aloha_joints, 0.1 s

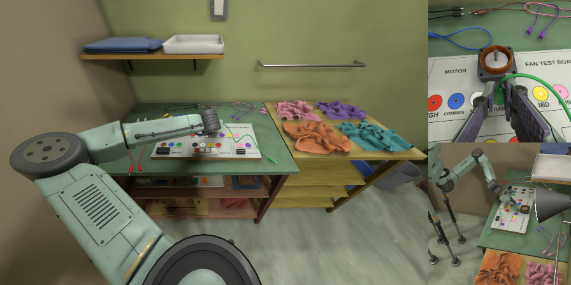R joints -52 105 92 122 -58 -57 110, 796 -122 66, 69 -21 -69, -28 -96 1, 13. Torso joints 556. Base. Camera 237 -15 511, 72 -13 -69, -18 -98 0
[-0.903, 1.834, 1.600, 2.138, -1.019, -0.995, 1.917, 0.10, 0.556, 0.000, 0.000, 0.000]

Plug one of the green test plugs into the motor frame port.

[-0.914, 1.814, 1.611, 2.156, -0.964, -0.987, 1.889, 0.06, 0.556, 0.000, 0.000, 0.000]
